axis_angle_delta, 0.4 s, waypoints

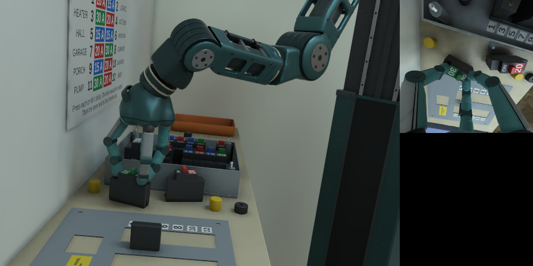R 561 -64 61, 1 -2 -100, -58 82 -2, 27, tips 0 -46 153, 8 5 154, -8 5 154. Base. Camera 901 513 300, -61 -76 -23, -79 60 10

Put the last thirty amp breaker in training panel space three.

position: 0.0 0.0 2.0; rotation: -0.94 -0.33 -0.02 0.1; gripper: 1.2; thumb: 0.0 3.4 -1.1; index: -0.7 -0.4 -0.4; middle: 0.5 -0.3 -0.2
